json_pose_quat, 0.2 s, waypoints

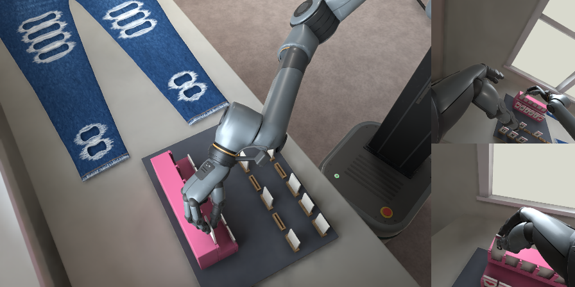R 803 -185 200, 32 45 -83, 93 -33 18, 0, tips 17 39 123, 24 55 124, 6 53 125, -14 43 56. L 528 152 398, 23 -85 -47, -96 -26 0, 96, tips 17 13 122, 29 -106 124, 6 -107 125, -18 -107 121. Camera 950 14 946, -34 -37 -86, -69 72 -4
{"right": {"position": [0.803, -0.185, 0.200], "rotation": [0.088, -0.768, -0.571, -0.276], "gripper": 0.000, "thumb": [0.017, 0.039, 0.123], "index": [0.024, 0.055, 0.124], "middle": [0.006, 0.053, 0.125], "ring": [-0.014, 0.043, 0.056]}, "left": {"position": [0.528, 0.152, 0.398], "rotation": [0.314, 0.681, -0.519, 0.409], "gripper": 0.096, "thumb": [0.017, 0.013, 0.122], "index": [0.029, -0.106, 0.124], "middle": [0.006, -0.107, 0.125], "ring": [-0.018, -0.107, 0.121]}}

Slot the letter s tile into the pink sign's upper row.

{"right": {"position": [0.806, -0.176, 0.192], "rotation": [0.070, -0.775, -0.588, -0.219], "thumb": [0.019, 0.054, 0.118], "index": [0.023, 0.047, 0.121], "middle": [0.006, 0.045, 0.121], "ring": [-0.013, 0.043, 0.056]}}
